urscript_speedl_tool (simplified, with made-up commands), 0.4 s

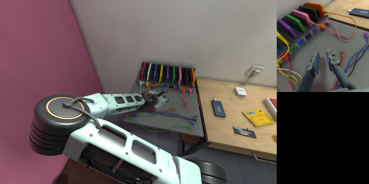R 187 599 460, 58 62 53, 67 2 -74, 21. Base. Camera 695, 0 76 65, 100 0 0

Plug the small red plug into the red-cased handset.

speedl(in_tool([0.001, 0.118, 0.041, -0.54, -0.05, 0.43]), a=5)
rq_move(216)
set_base([0.000, 0.000, 0.000])
